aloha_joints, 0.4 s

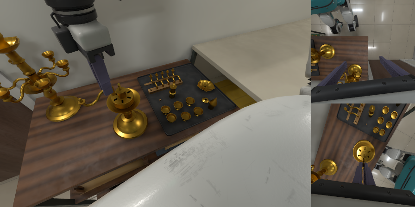R joints 139 15 -124 97 -42 73 141, 413 -55 234, -1 2 -100, -99 -15 0, 7. L joints 143 40 -123 87 -52 98 -142, 450 260 324, 0 0 -100, 0 100 0, 128. Torso joints 274. Base. Head -32 52. Camera 134 -40 476, 53 -33 -78, -53 -85 0
[2.502, 0.704, -2.151, 1.525, -0.912, 1.705, -2.480, 1.00, 2.432, 0.265, -2.156, 1.686, -0.726, 1.274, 2.454, 0.05, 0.274, 0.000, 0.000, 0.000, -0.558, 0.900]

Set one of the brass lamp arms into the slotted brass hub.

[2.502, 0.703, -2.151, 1.525, -0.912, 1.705, -2.480, 1.00, 2.424, 0.261, -2.168, 1.709, -0.745, 1.241, 2.469, 0.00, 0.274, 0.000, 0.000, 0.000, -0.557, 0.900]
